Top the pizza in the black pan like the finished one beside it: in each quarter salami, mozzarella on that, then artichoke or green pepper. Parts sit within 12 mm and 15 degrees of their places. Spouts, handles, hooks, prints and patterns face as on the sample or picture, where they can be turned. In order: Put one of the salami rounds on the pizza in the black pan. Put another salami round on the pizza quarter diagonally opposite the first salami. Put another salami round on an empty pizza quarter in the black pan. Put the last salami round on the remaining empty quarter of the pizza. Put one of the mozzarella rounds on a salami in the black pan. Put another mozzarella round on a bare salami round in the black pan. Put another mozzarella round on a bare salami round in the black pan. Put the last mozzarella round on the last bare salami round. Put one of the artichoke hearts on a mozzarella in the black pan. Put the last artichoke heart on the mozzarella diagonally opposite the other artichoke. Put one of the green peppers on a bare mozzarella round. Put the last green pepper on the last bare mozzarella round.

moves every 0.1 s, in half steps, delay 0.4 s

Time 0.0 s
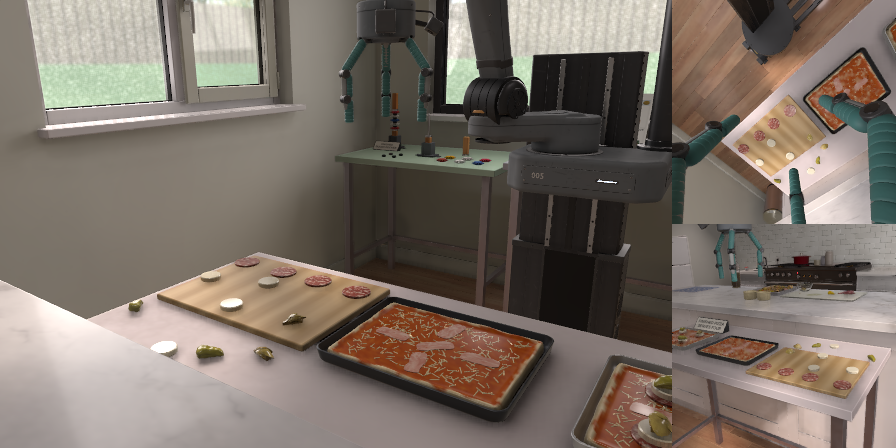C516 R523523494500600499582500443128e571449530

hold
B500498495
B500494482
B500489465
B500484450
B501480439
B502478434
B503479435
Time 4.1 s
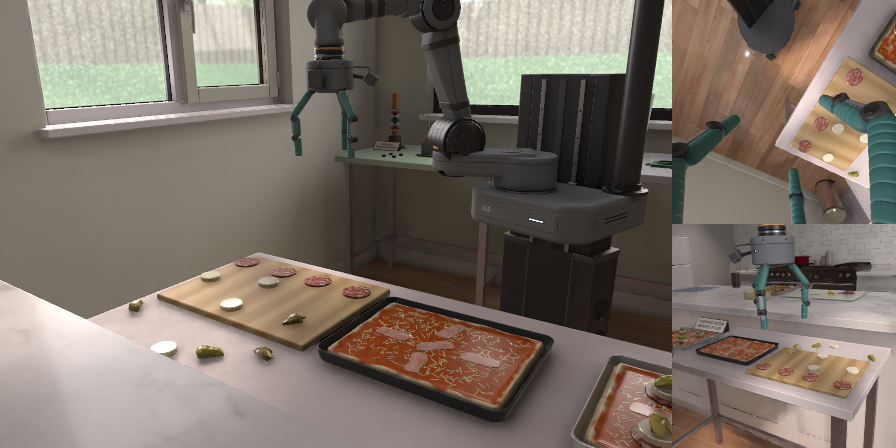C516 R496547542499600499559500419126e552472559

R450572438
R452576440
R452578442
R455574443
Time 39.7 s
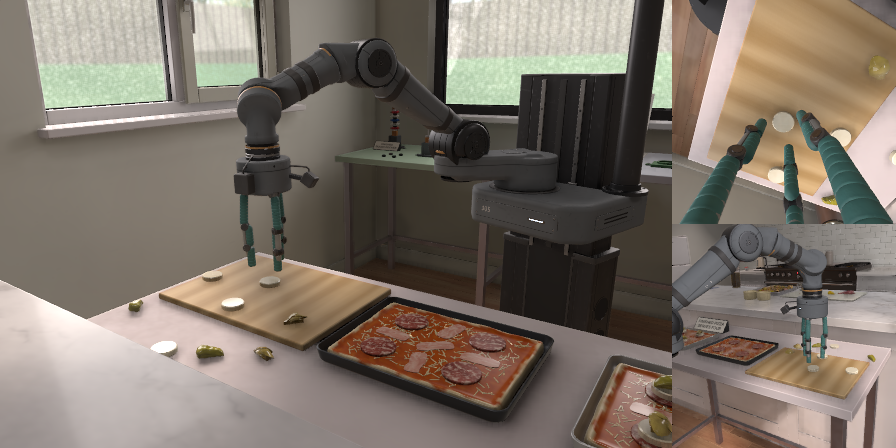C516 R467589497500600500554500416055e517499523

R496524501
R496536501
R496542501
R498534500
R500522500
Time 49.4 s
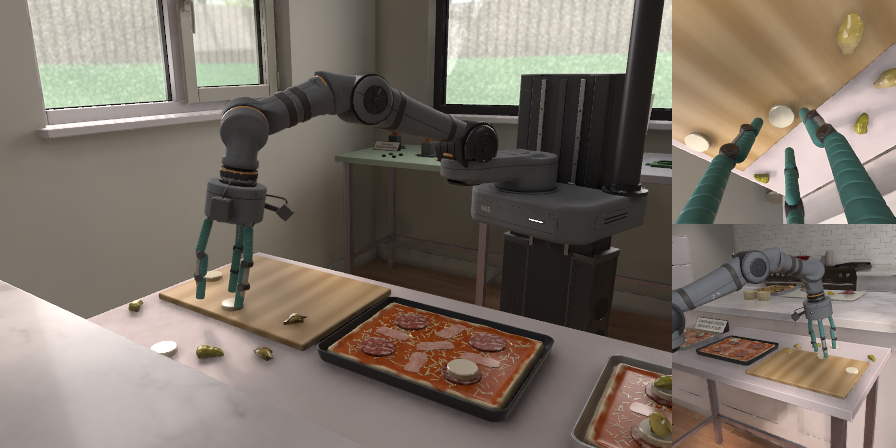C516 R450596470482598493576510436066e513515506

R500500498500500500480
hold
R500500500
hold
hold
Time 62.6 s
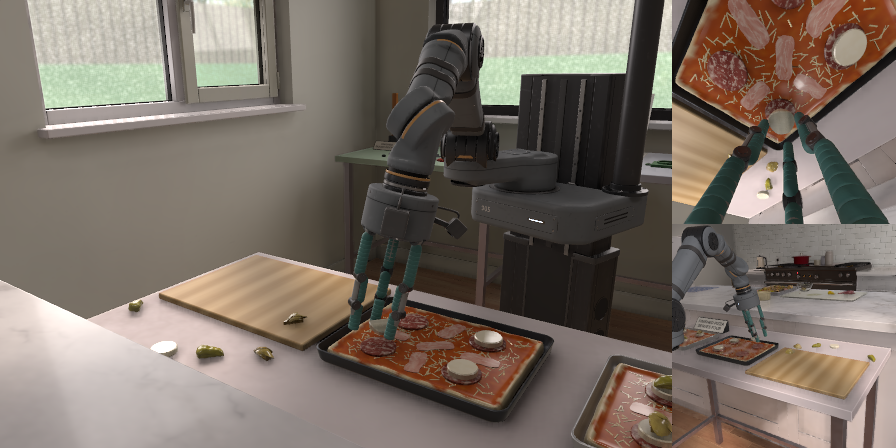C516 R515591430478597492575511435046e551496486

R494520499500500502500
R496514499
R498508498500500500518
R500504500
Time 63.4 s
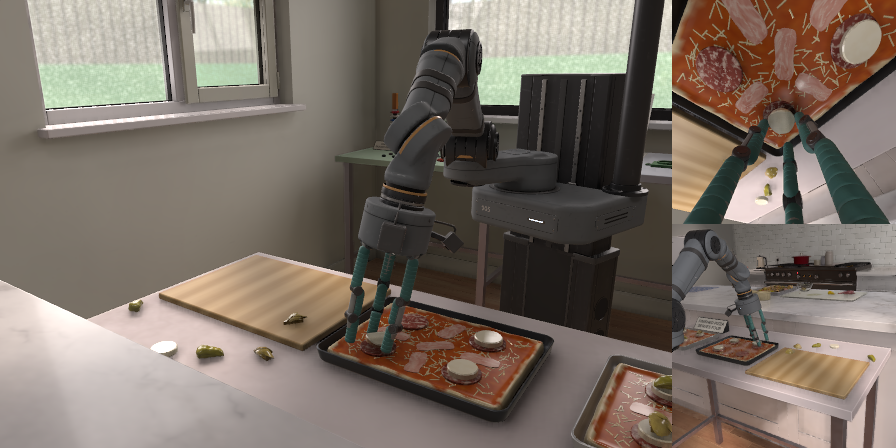C516 R513596430478597492575512435049e550498485

R500498500
R502486502
R505468503
R501446506498498502500
R487434509497498505503
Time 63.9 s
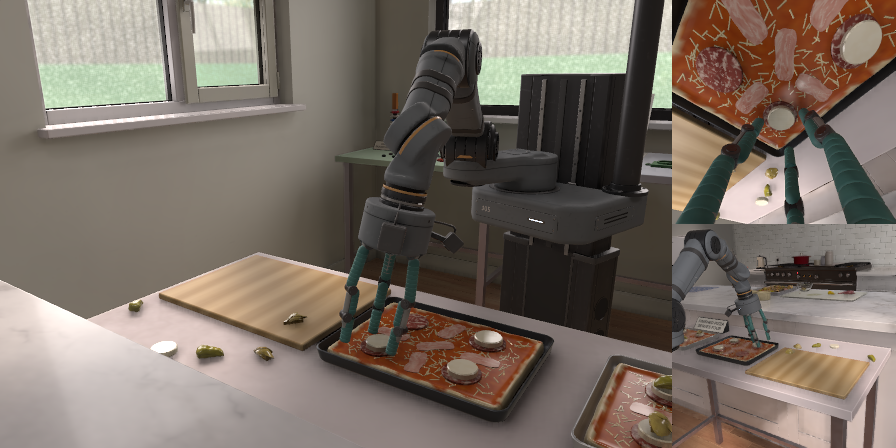C516 R513596430478597492575512435064e550498485

R447450512496496509500
R409476513494494513500
R390494511492492514500
R390496511492492514500
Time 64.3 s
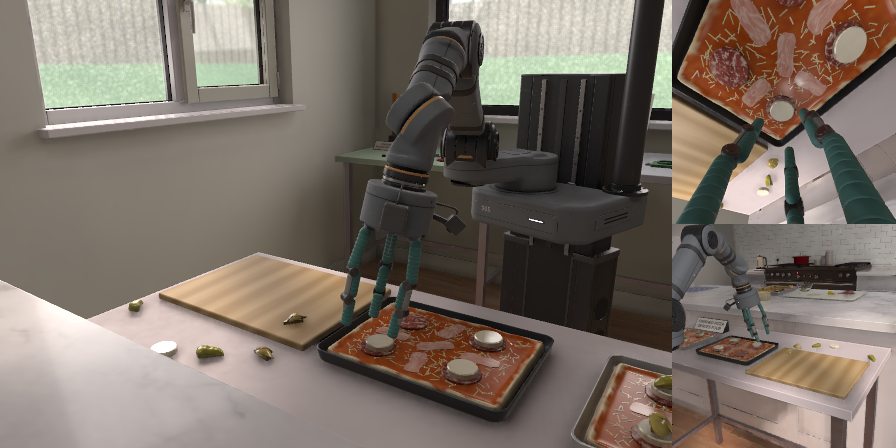C516 R513585431476597490575512435064e551493489

R392498512493494516500
R392500510491494518500
R392506510491492518500
R392508512491492516500
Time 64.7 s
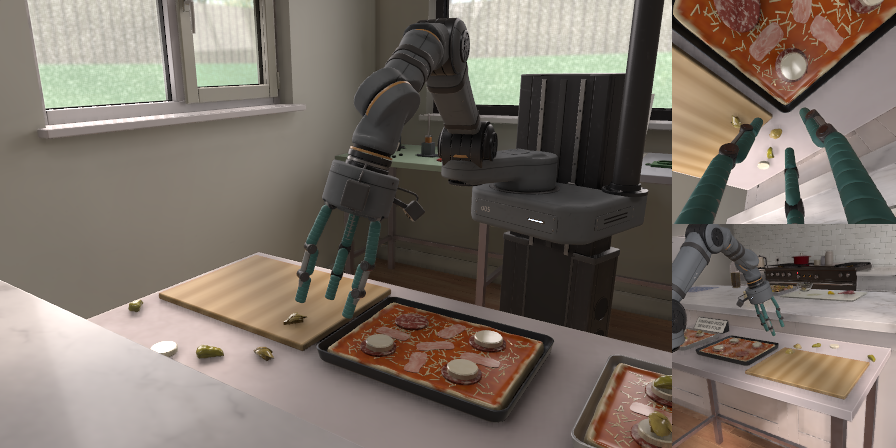C516 R492582434468593485577516439067e543494493

R392512512491494516500
R392514512493494518500
R394518510493492518500
R398520509493492516500
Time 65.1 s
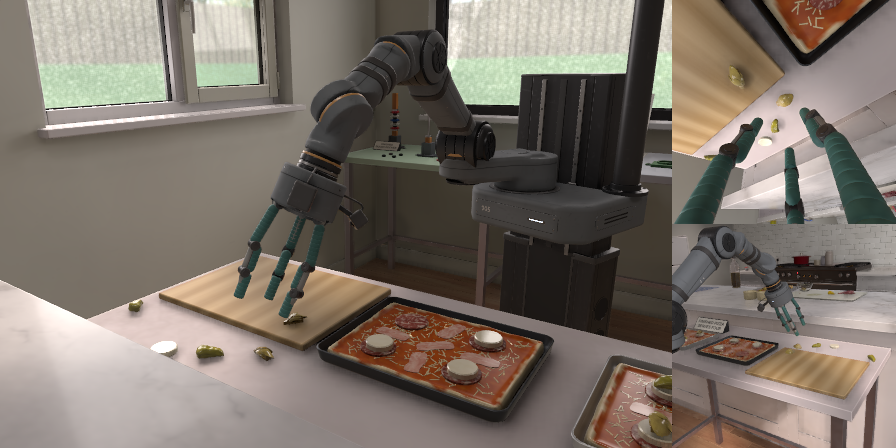C516 R468583436458588478578522441067e534499497

R414518508492494514500
R438514506494496511500
R465512499
R483512495
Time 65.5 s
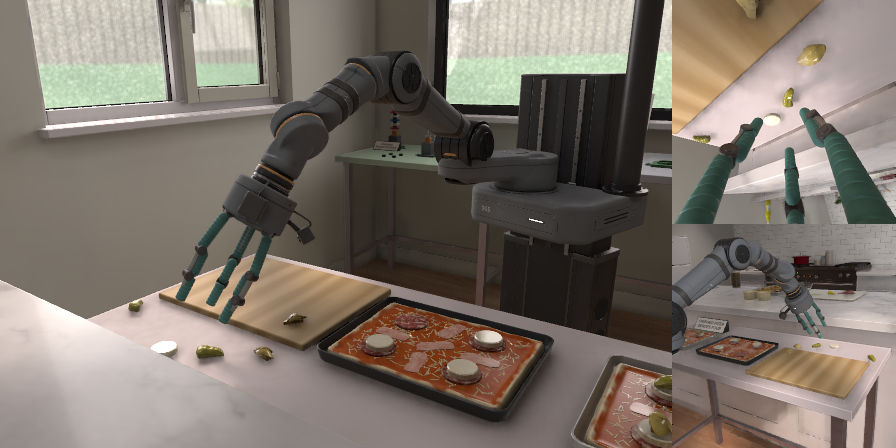C516 R446586439450581471578529444067e523509499

hold
hold
hold
R500500500
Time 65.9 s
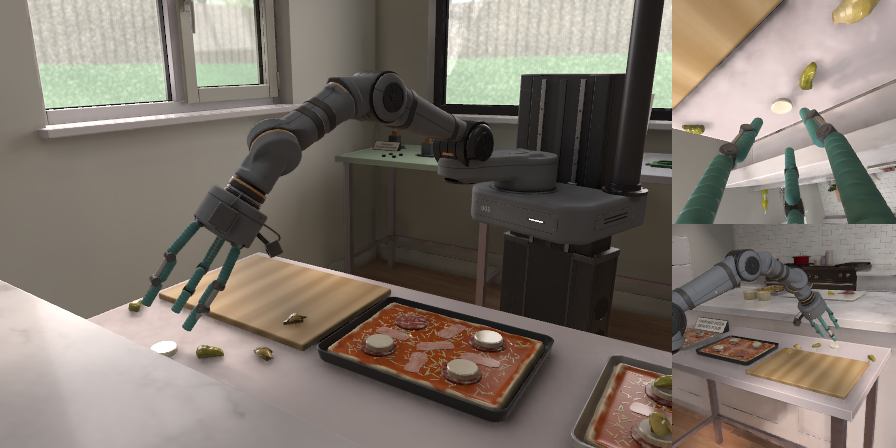C516 R437589439446578468578531445067e519515500

R498502498
R493510497502500498500
R489520496
R482534489503500495500
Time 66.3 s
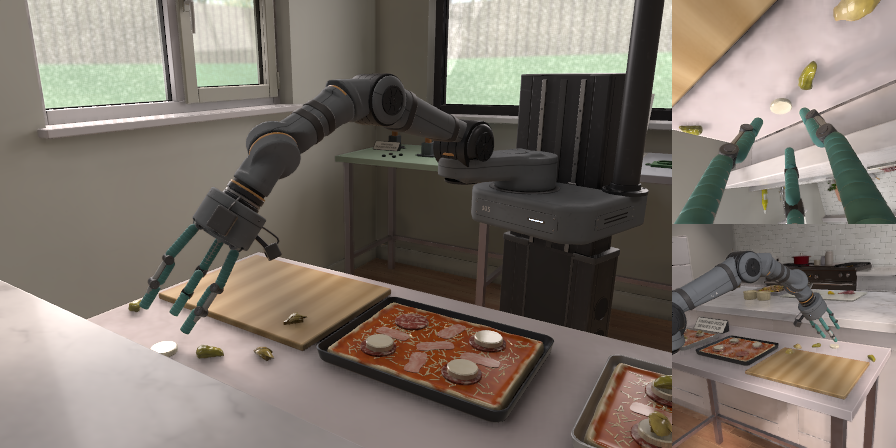C516 R436589439446578468577531445067e519515500

R475542486
R479536486
R484522493
R491510498
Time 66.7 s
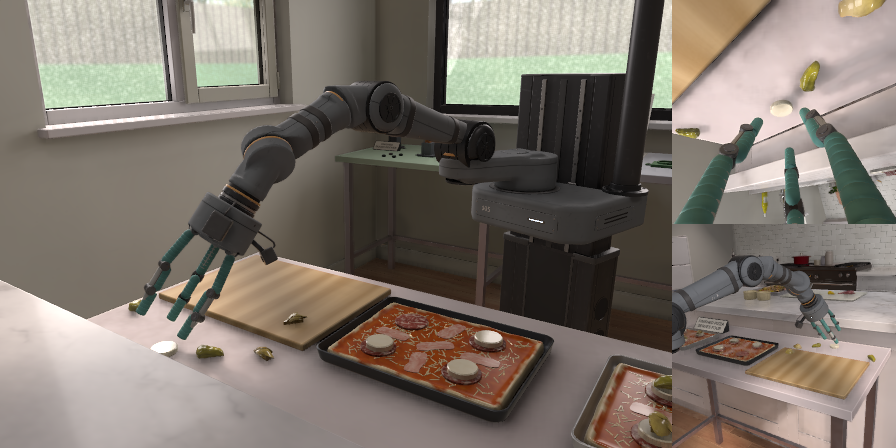C516 R434593438448580470578530445067e516521497

R493508497
R495506497
hold
R498506498500500500490
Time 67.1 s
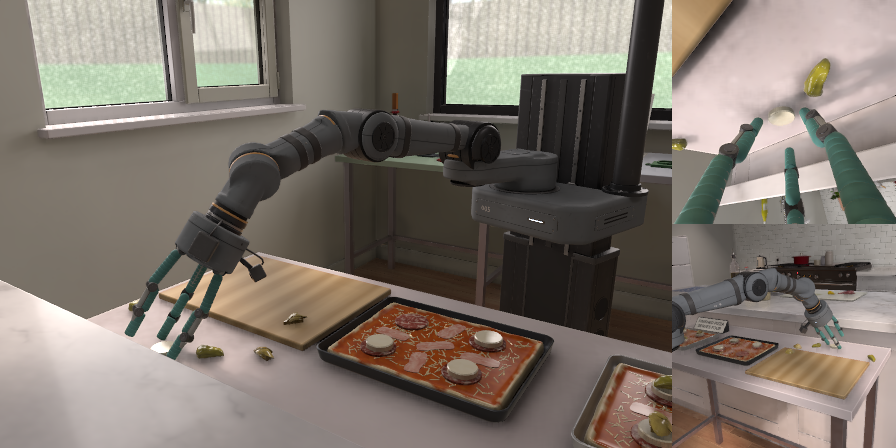C516 R431599436448580470578530445067e515531494

R498506498500500500490
R498506498500500500490
R498506498500500500483
R496504499
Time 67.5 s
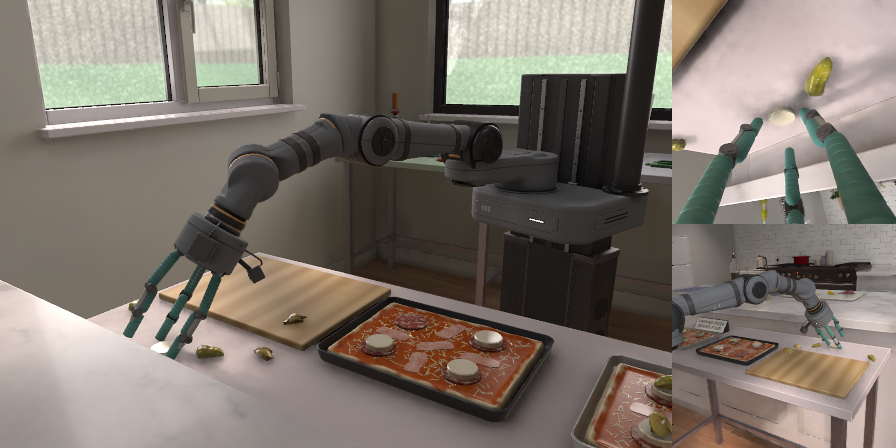C516 R430599436449580470578530445067e514532494

hold
hold
hold
hold
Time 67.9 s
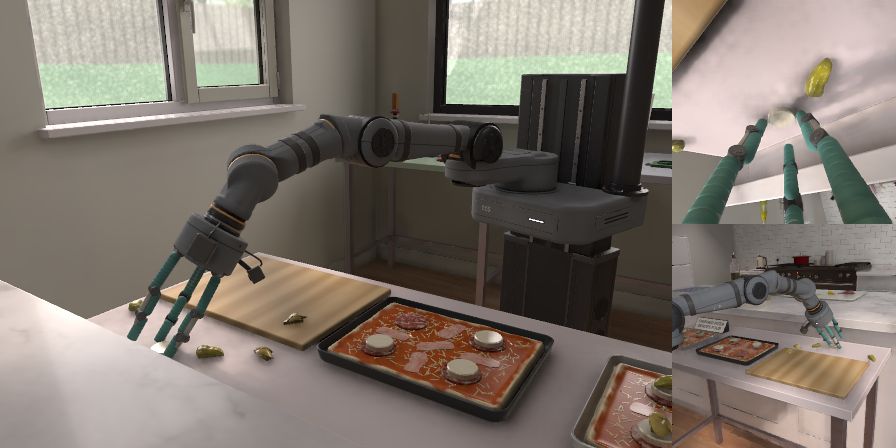C516 R430600436449581470579529446050e514533494

hold
R500486500
R504468499500502500500
R521448502500504500500
R544442508500508500500
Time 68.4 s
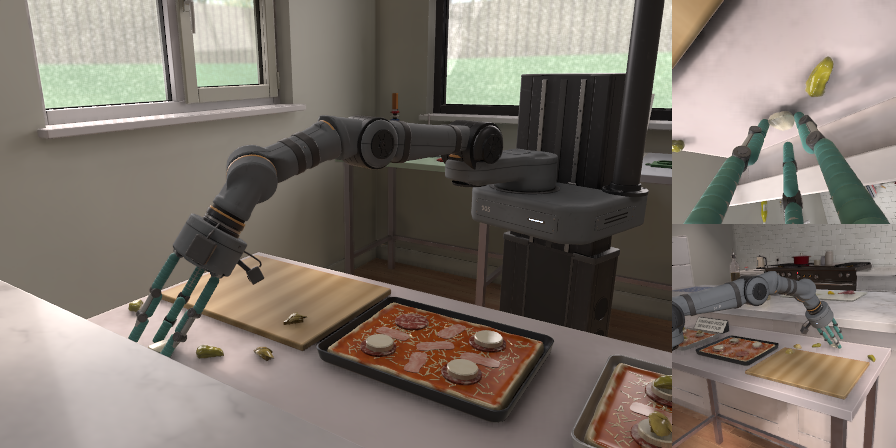C516 R430600436449580470578529446046e514533494

R572454513502512500500e544400516
R596476514502514498500e556408516
R607488514502516498500e561422511
R607490516502518498500
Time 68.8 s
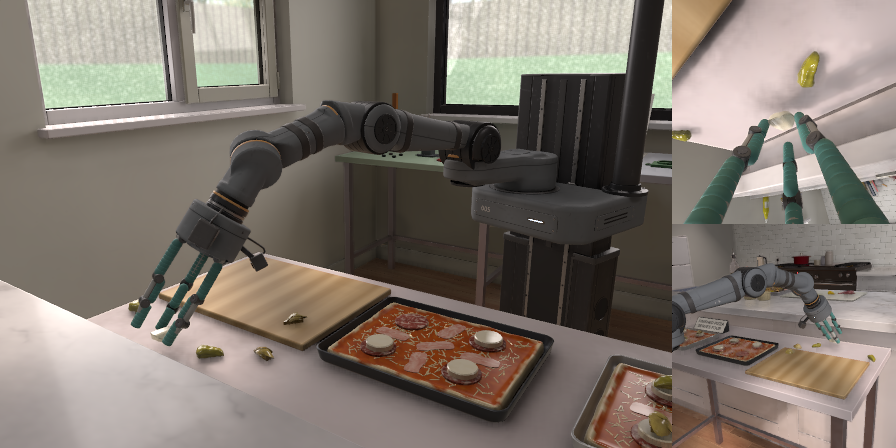C516 R433592436448580471577529444046e516527494

R605490517502518498500
R605494517501518496500
R605496515504518497500
R605498515504520497500
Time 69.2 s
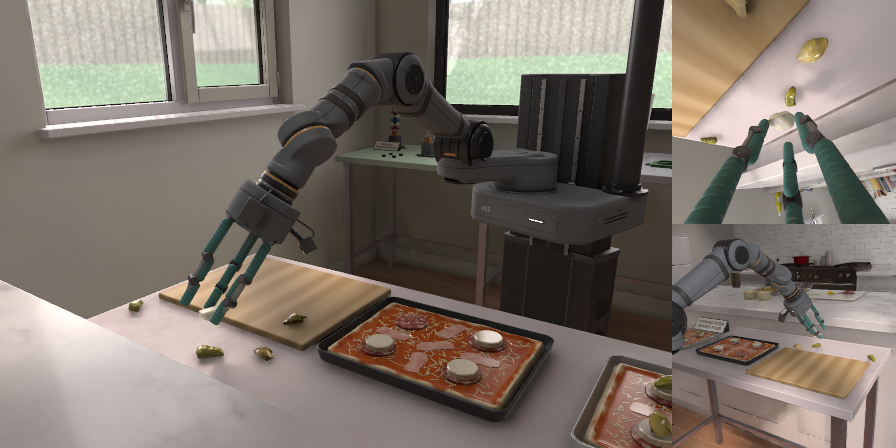C516 R456586439445581477570529435046e530503498

R607500514502520500500
R605500517502518500500
R605502517502518500500
R607504514502518500500
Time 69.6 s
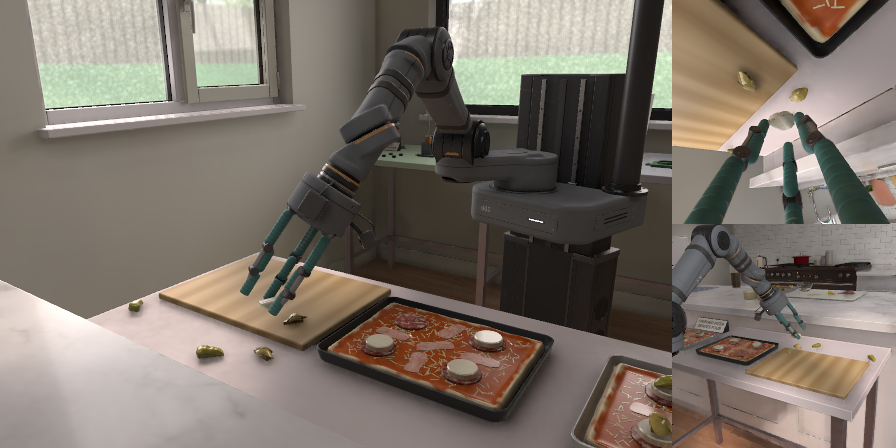C516 R479585443444581485561528426046e543495499

R606506512502518500500
R604508513502520500500
R605510515502520502500
R605512515500518502500
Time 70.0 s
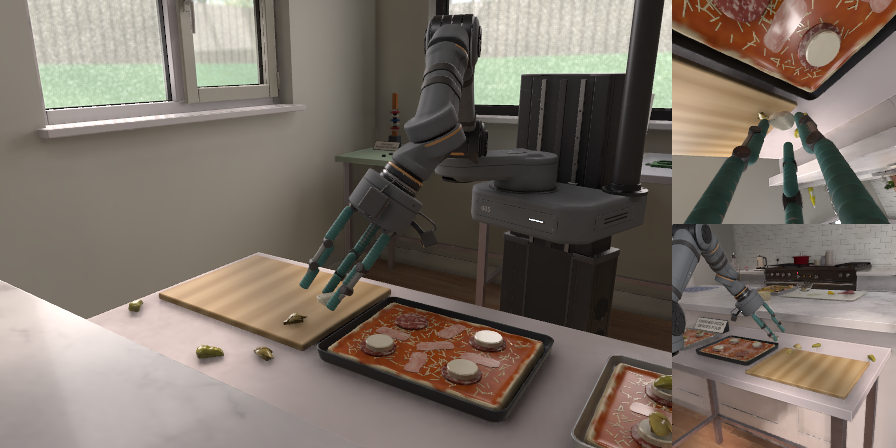C516 R499585446442581491552529420046e553491499

R592510511500516502500
R571510511502512500500
R538512507502508500500
R511514502
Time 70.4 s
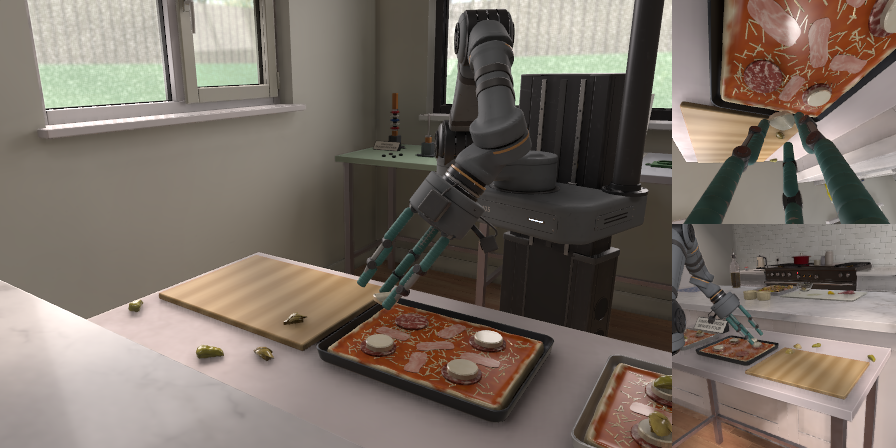C516 R524586449440580500539529413046e568490495

hold
R498504500
hold
hold
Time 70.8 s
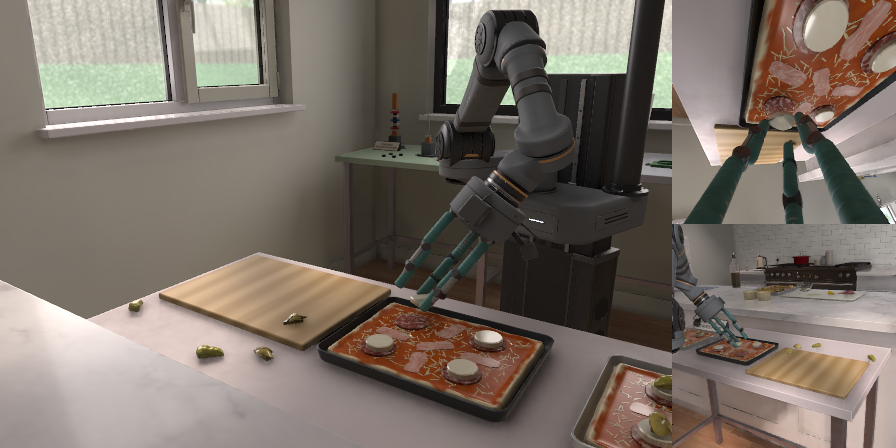C516 R534589451440580504534530411046e574491492

R514500508
R525504516
R513516514
R489528506
R482526501
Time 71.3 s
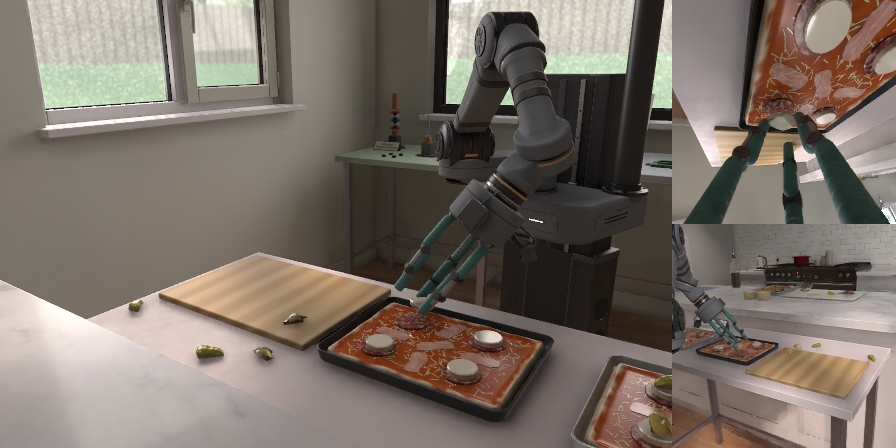C516 R534589451440580504534530411046e574491492

R488514500500500498518
R498504500
R500502502500500500500
hold
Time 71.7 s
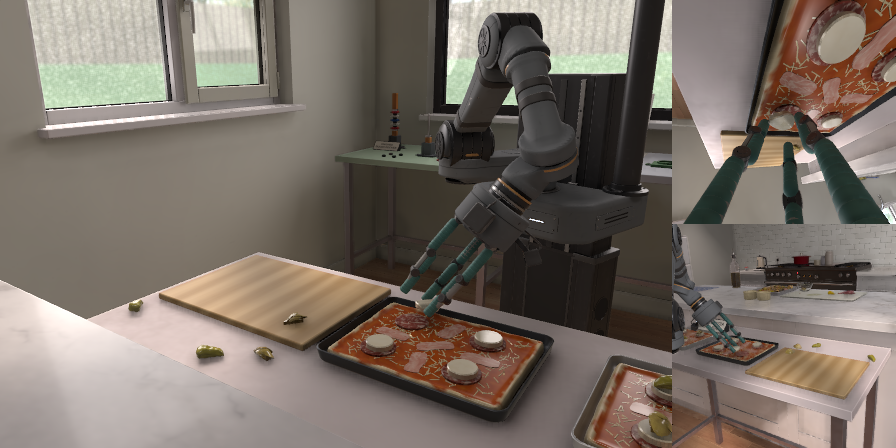C516 R536592453440580504534530411046e575492492

hold
hold
R502496500
R510486498
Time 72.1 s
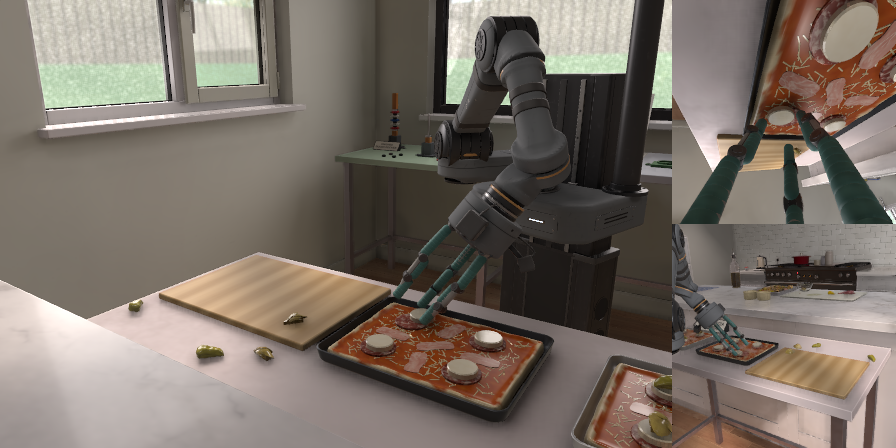C516 R534594454441580504534529411058e574493491

R520472498
R532452498
R530440498500500498484
R489452498500502488500
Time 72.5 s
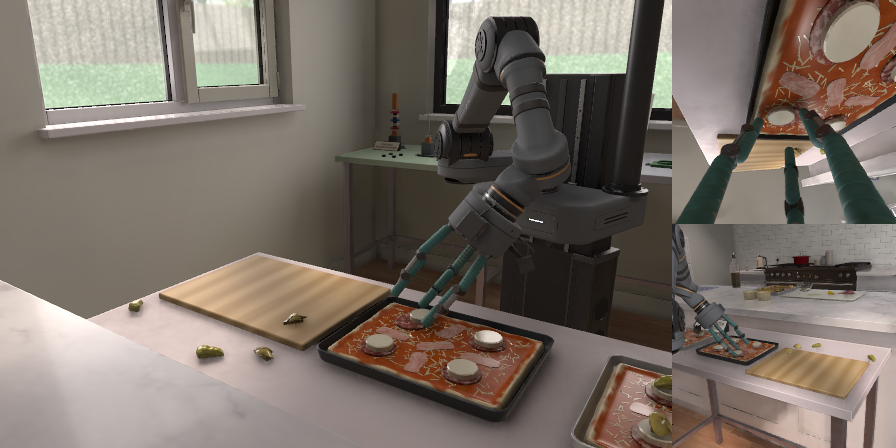C516 R534594454440580504534530411064e574493491

R439474501497504476500
R405490504496504470500
R393496506496504468500
R395502504496504470500
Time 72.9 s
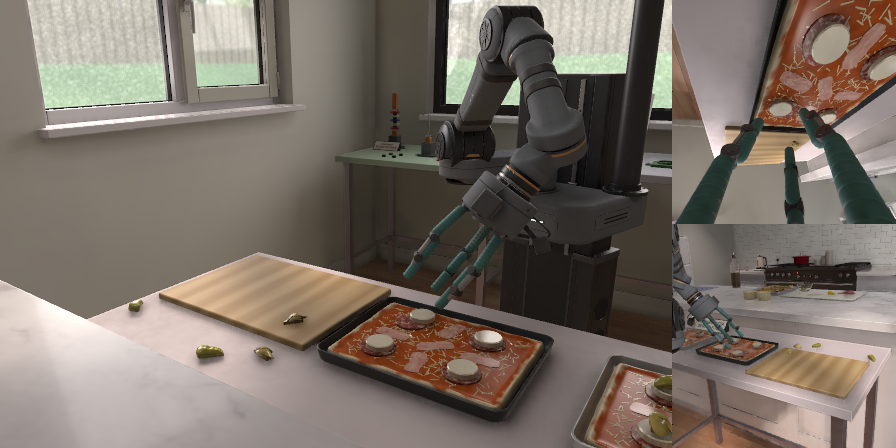C516 R540583453442581503535529411061e575486497

R394506502496502470500
R395512504496502470500
R395514504496502470500
R395518506496502470500
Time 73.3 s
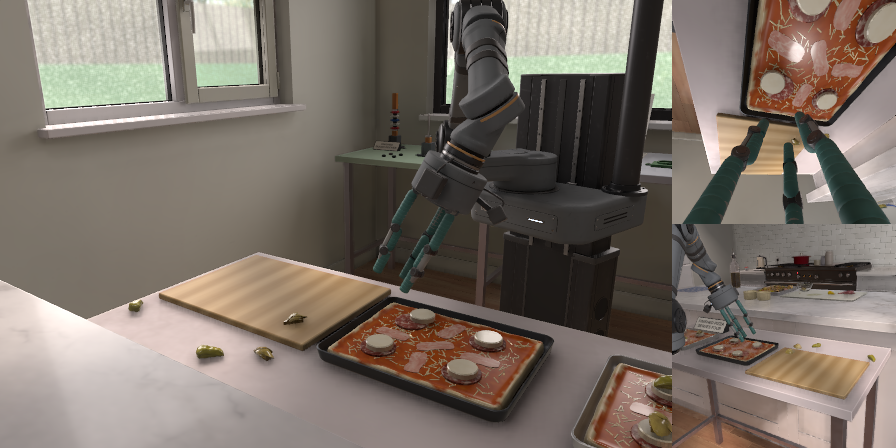C516 R520581454461592503537519409048e557485502

R399520503495502472500
R413520502496502478500
R435518500497502484500
R463516499499500492500
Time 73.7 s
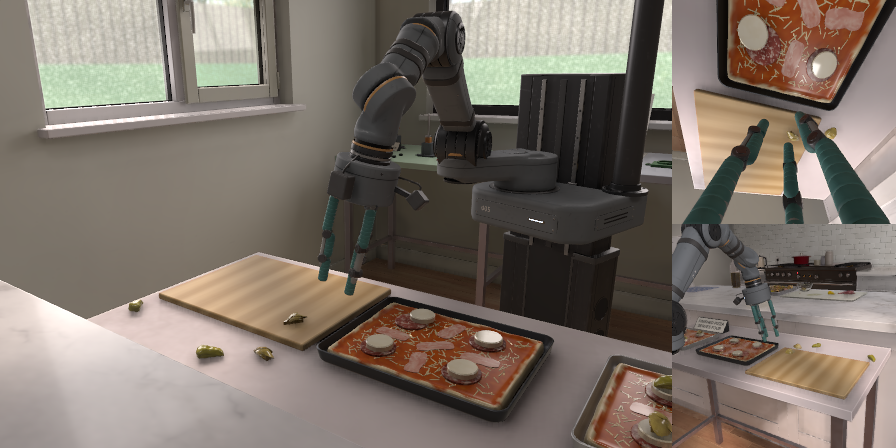C516 R498583454484599502538508408048e537495499

R484514499
hold
hold
R498500500
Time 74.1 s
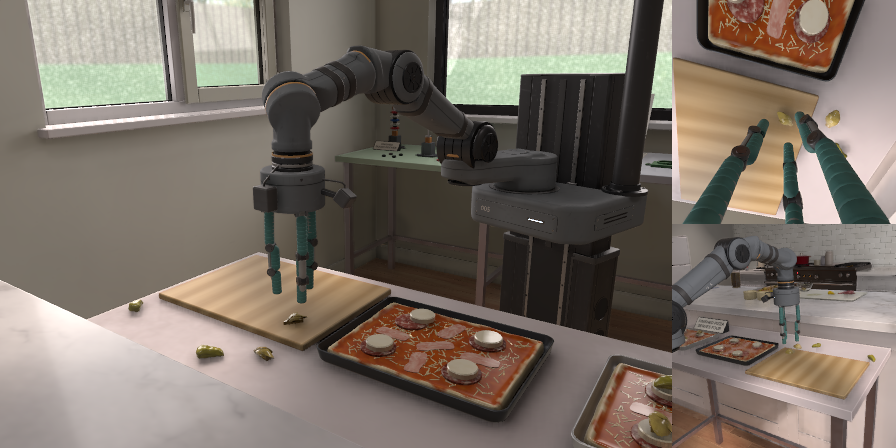C516 R481588455500600500537500407048e523510495

hold
R502500500500502500507
R516496499500506500500
R534492498500512500500
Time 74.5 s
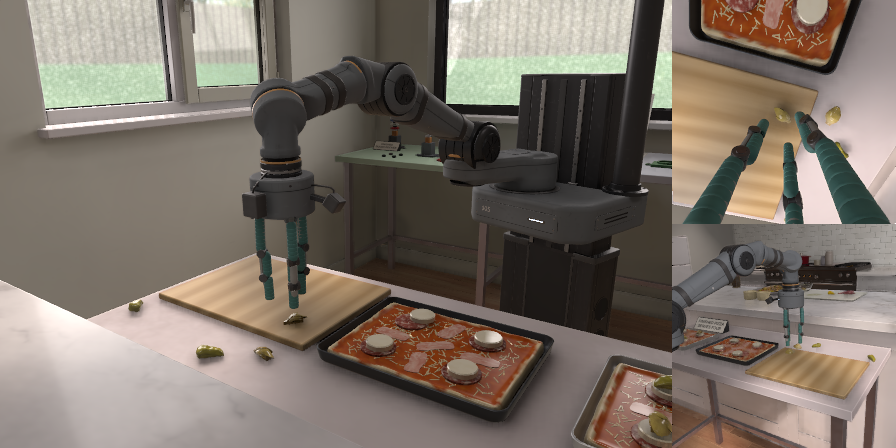C516 R480589455500600500537500407048e523510495

R562486496500520500500
R585482498500528500500e547446524
R599480497500532500500
R604484499500534500500
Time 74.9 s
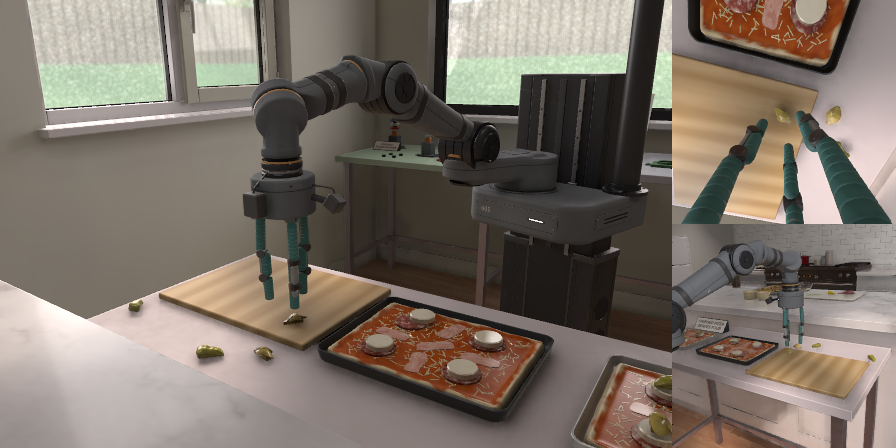C516 R481589455500600500536500407055e524509495

R605490494500536500500
R607496494500536498500
R607500496502536498500
R602504499502534498500
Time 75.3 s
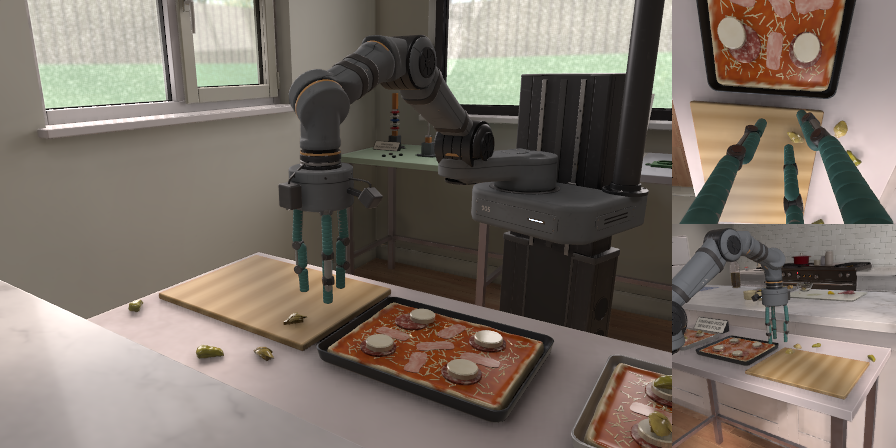C516 R501585454499600500514500401055e537495500

R585506498500530498500
R563508498500524500500
R536512499
R514514499502504498500
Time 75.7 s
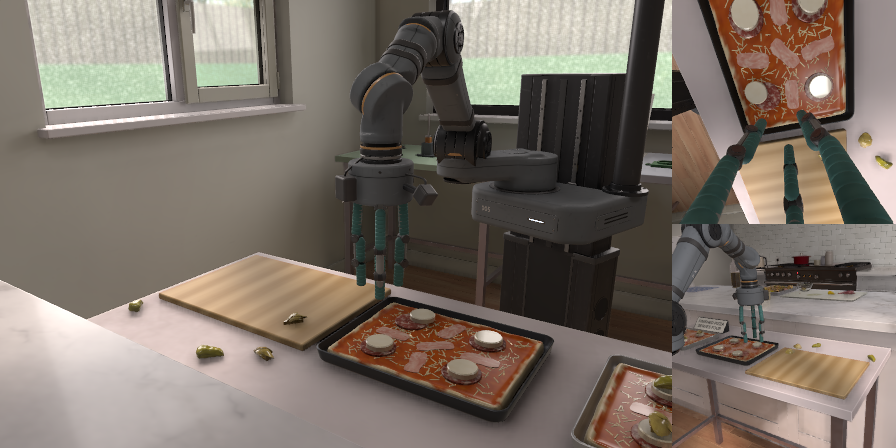C516 R524585453499600500487500401055e549487502

R502510500
hold
hold
hold
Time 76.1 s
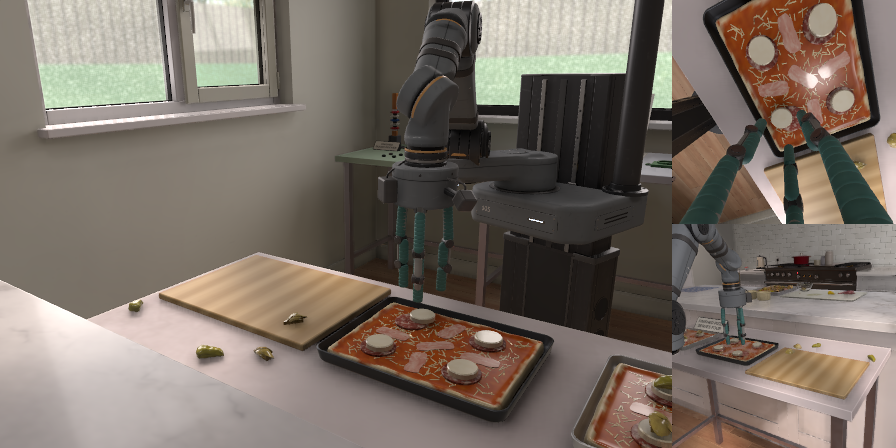C516 R536587453499600500474500403055e553486502

R498516500
R498532500
R500540502
R500536500
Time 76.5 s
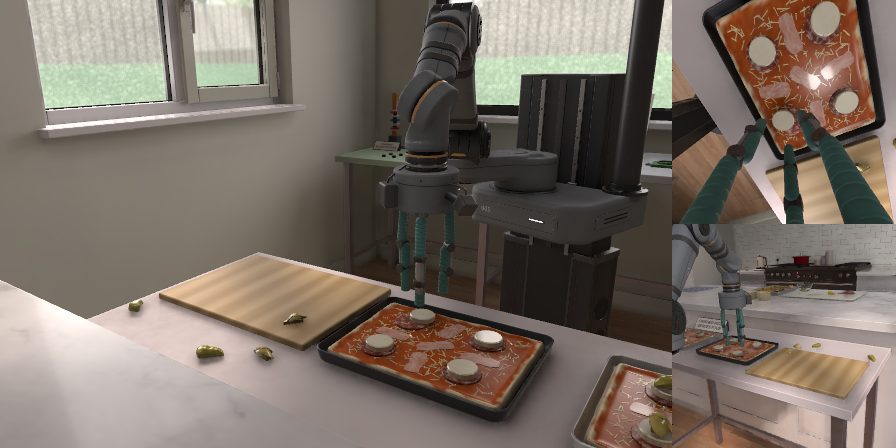C516 R536588453500600500473500404055e553486502

R502528500
R500516500
R500508500
hold
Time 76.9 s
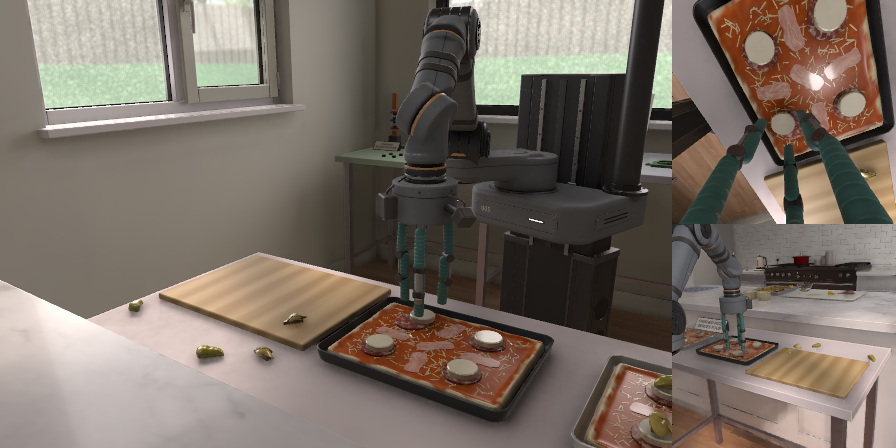C516 R535593453500600500474500404055e552488500

hold
R500498500498500500484
hold
R500500500500500500500
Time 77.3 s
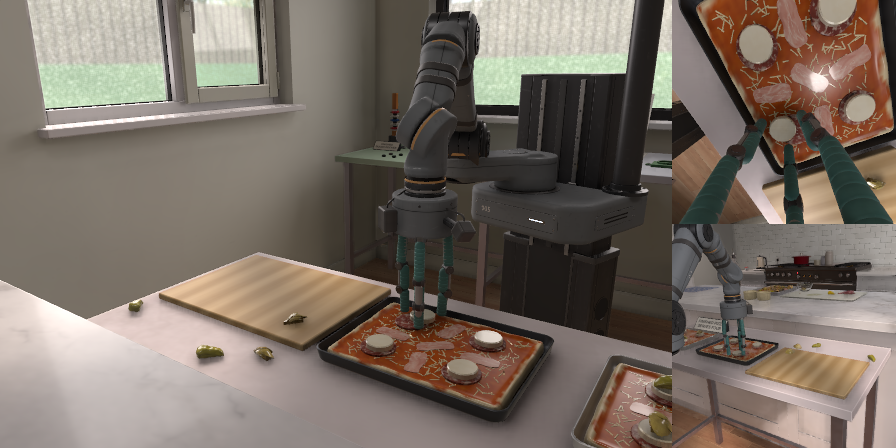C516 R536598453500600500474500404055e552490498

hold
hold
hold
hold
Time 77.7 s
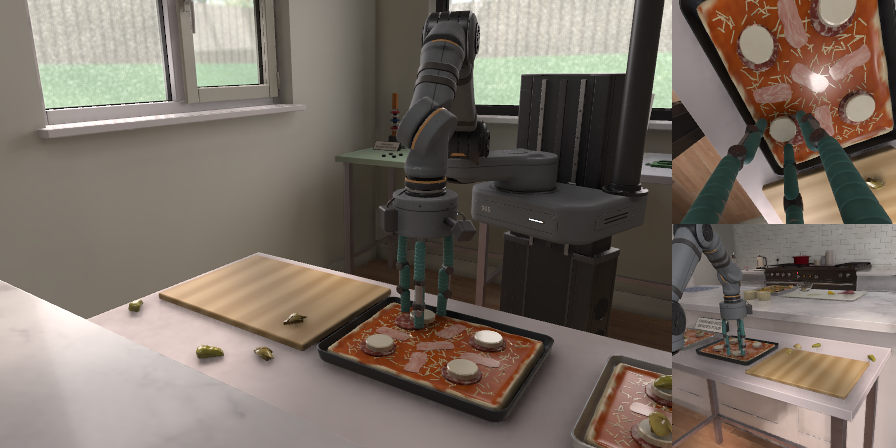C516 R536597453500600499474499404047e552490499

hold
R500492500
R498482500
R489482498
R483486495
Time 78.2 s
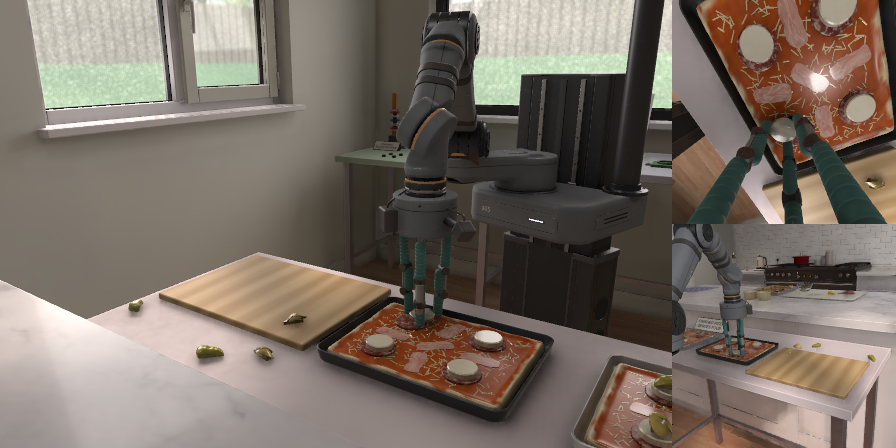C516 R536597453500600500474500404039e552490499

R480494494
R485498495
R491500498
R496500499
